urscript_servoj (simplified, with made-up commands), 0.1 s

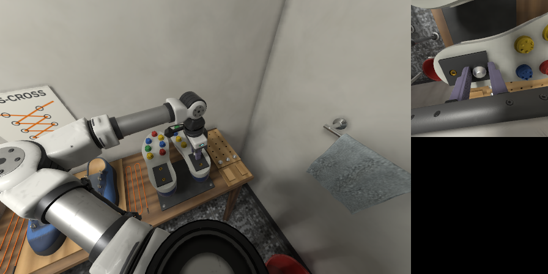R joints -72 103 85 127 77 86 7, 614 48 175, 0 0 -100, 89 47 0, 30. Torso joints 662. Base. Camera 251 2 643, 70 1 -72, 2 -100 0
servoj([-1.2615, 1.7949, 1.4786, 2.2206, 1.3362, 1.5094, 0.1248])
rq_move(185)
set_torso([0.662])
set_base([0.000, 0.000, 0.0000])

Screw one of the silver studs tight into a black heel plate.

servoj([-1.2679, 1.8573, 1.4989, 2.2184, 1.2972, 1.4562, -0.3202])
set_torso([0.658])
